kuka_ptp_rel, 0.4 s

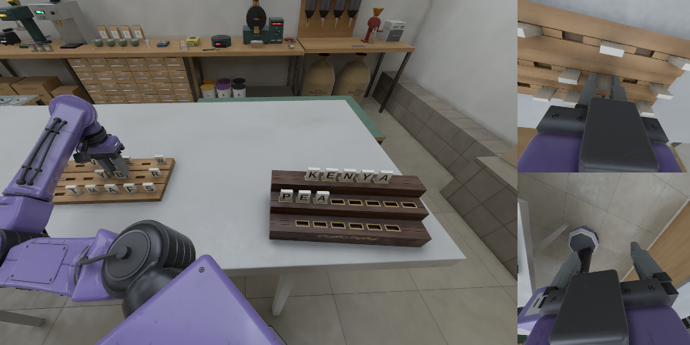R joints 166 51 29 62 8 -156 70, 431 -519 1386, 0 0 -100, -17 -99 0, 94. L joints 106 138 98 97 -45 -141 60, 94 700 1103, 0 0 -100, 74 -67 0, 29. Torso joints 839. Base. Head 45 46. Camera 107 57 1556, 49 49 -72, 71 -71 0

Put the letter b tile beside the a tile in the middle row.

R: PTP_REL {A1 -0.03, A2 0.06, A3 0.02, A4 -0.03, A5 -0.05, A6 -0.01, A7 -0.04}
L: PTP_REL {A1 -4.95, A2 -0.63, A3 4.09, A4 -0.04, A5 4.61, A6 -0.88, A7 1.64}
L: GRIP(13.7)
